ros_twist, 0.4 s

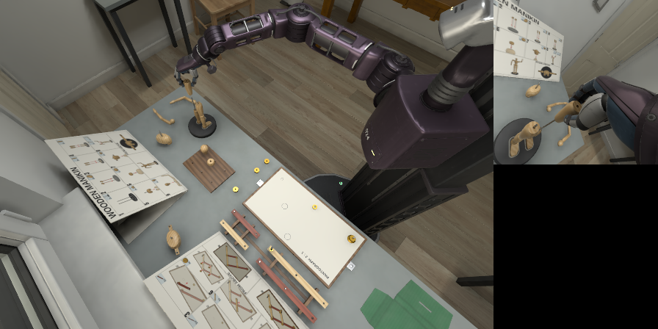R 685 -305 964, 16 0 -99, 99 -3 16, 20, tips 13 21 105, 20 54 105, 6 55 105, -8 35 48, -18 34 44. Base. Camera 480 363 1606, 0 -46 -89, -100 3 -2

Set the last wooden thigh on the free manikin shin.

twist: {linear: {x: 0.000, y: 0.002, z: -0.021}, angular: {x: 0.05, y: 0.05, z: 0.00}}
gripper: {position: 0.005}
thumb: {thumb_x: 0.000, thumb_y: 0.000, thumb_z: 0.000}
index: {index_x: 0.000, index_y: 0.000, index_z: 0.000}
middle: {middle_x: 0.000, middle_y: 0.000, middle_z: 0.000}
ring: {ring_x: 0.000, ring_y: 0.000, ring_z: 0.000}
little: {little_x: 0.000, little_y: 0.000, little_z: 0.000}
cmd_vel: {linear: {x: 0.000, y: 0.000}, angular: {z: 0.000}}
